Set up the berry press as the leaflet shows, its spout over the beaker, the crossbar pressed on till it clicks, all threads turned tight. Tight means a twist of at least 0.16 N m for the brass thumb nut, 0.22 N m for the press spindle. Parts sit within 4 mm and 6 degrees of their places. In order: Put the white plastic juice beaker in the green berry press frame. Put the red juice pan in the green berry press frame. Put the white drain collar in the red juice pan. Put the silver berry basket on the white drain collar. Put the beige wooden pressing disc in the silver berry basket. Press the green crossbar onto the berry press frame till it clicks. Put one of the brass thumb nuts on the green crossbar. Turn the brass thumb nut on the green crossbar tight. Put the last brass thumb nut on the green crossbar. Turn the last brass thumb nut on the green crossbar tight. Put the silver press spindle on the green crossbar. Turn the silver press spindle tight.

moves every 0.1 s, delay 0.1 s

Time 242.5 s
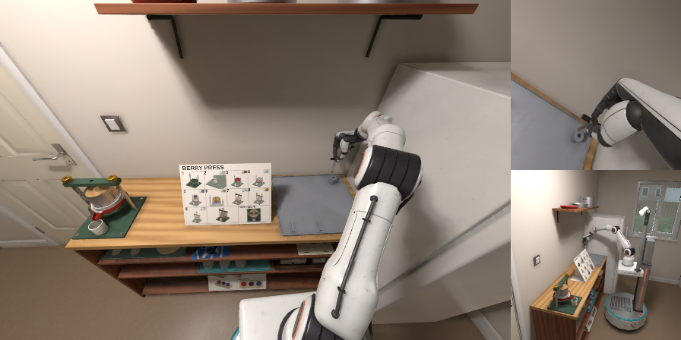C541 R601639441501600501494499600005t521547676i522585677m509564589r485560580l469559572e562556317

R448494484
R450499485
R453501486
R461502488
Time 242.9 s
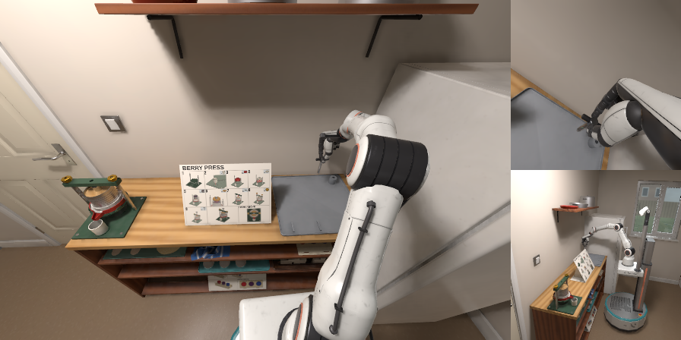C541 R579639435501600501495499600005t521547676i522585677m509564589r485560580l469559572e551547308

R470502491
R485501495
R495500498
hold
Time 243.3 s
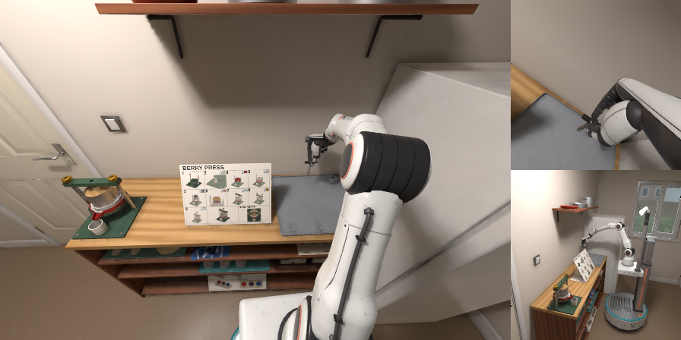C541 R571640433501600501494499600005t521547676i522585677m509564589r485560580l469559572e548545305

hold
hold
hold
R501498498
hold
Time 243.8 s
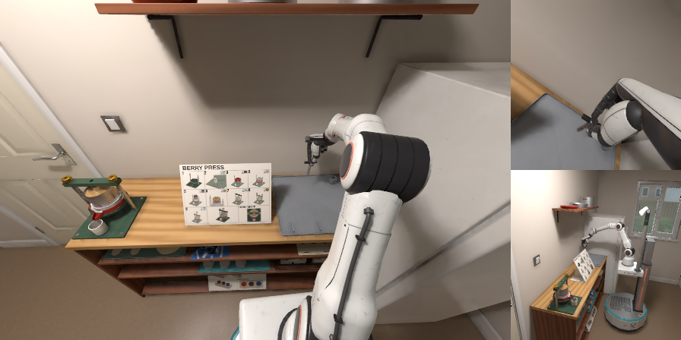C541 R571640433501600501494500600005t521547676i522585677m509564589r485560580l469559572e548545305

hold
hold
B501503500
B502511500
